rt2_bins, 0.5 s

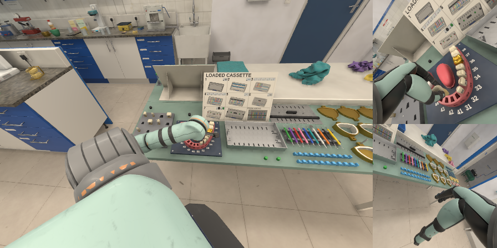R 440 -225 1040, 0 0 -100, 100 0 0, 81, tips 13 -10 103, 18 89 104, 3 90 105. L 352 369 896, 1 1 -100, -58 -81 -1, 5, tips 13 -26 104, 13 -51 105, 6 -37 53. Base. Head 52 45. Camera 79 64 1430, 39 55 -74, 78 -62 -5

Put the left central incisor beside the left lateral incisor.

0 128 128 128 128 128 128 0 128 128 128 128 128 128 128 128 128 130 125 125 128 128 128 255 128 128 128 128 128 128 128 128 128 128 128 128 128 128
